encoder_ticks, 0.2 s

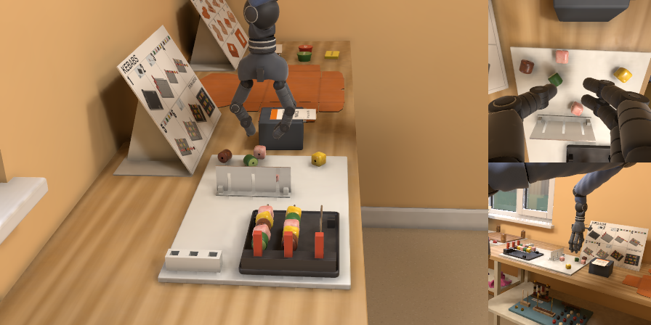R joints 111 29 -119 107 -67 12 -30, 738 -120 108, 0 1 -100, -96 -29 0, 40, tips 0 -32 177, 15 31 178, -15 31 178. Torso joints 712. Base. Camera 147 1182 651, 41 -82 -40, -90 -43 -4
3310,2378,696,3270,1287,2181,1704,40,0,-32,177,15,31,178,-15,31,178,712,0,0,2048

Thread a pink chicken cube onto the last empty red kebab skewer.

3302,2395,675,3236,1295,2176,1652,40,0,-32,177,15,31,178,-15,31,178,713,0,0,2048
